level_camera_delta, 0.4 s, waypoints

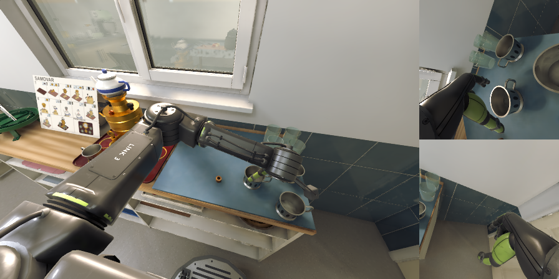R 504 241 119, 1 100 -1, 68 0 73, 38, tips 15 10 124, 15 84 125, 6 43 74, -10 40 66, -22 39 60. L 175 446 318, -32 92 23, -60 -1 -80, 96, tips 15 10 124, 24 -104 125, 6 -104 126, -10 -40 66, -21 -39 59. Base. Head 14 43. Camera 544, 0 68 73, 100 0 0

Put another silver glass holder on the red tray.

R501500500501500501501t500500500i500500500m500500500r500500500l500500500 L500506499500500500495t500493501i500505501m500504500r500499500l500500500 B500501500 E500500
